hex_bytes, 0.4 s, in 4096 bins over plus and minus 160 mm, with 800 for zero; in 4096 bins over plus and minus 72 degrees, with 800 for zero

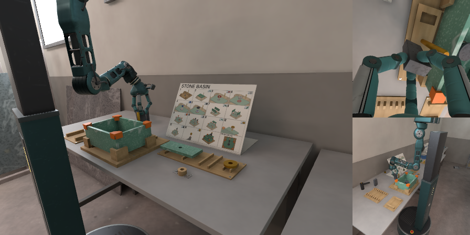R -199 248 1065, 7 97 -23, -85 -7 -52, 21, tips 0 -16 151, 17 10 151, -17 10 152. Base. Camera 383, -2 26 96, 100 7 0

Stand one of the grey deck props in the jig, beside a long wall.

66E9C285D7DC84D69BF4F80080080080080D800800800800800800800
